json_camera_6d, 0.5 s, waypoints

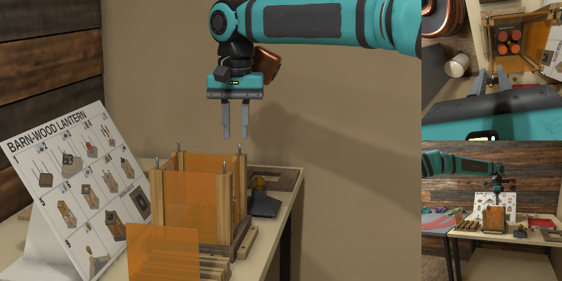R 51 -16 1230, 1 97 26, -99 -2 12, 24. Camera 518, -2 -97 -24
{"arm": {"position": [0.051, -0.016, 1.230], "rotation": [-0.122, 0.255, -0.959, -0.992, -0.018, 0.122], "gripper": 0.024}}

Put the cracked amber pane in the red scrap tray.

{"arm": {"position": [0.044, 0.004, 1.205], "rotation": [-0.255, 0.245, -0.935, -0.967, -0.050, 0.251], "gripper": 0.024}}
